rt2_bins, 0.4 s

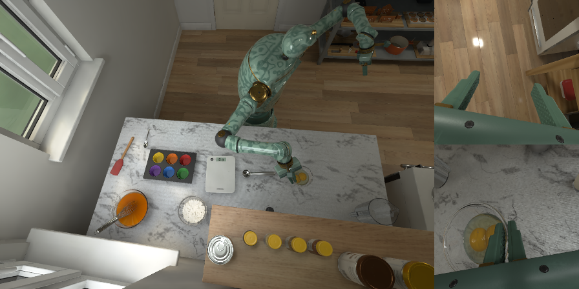R 515 -508 1007, 59 -13 -80, -47 -86 -21, 6. L 516 303 1048, 48 6 -87, 16 -99 2, 78. Base. Camera 434 -876 2055, -30 26 -92, 79 61 -8

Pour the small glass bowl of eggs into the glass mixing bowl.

0 128 128 128 128 127 128 252 128 128 128 128 128 128 75 121 123 128
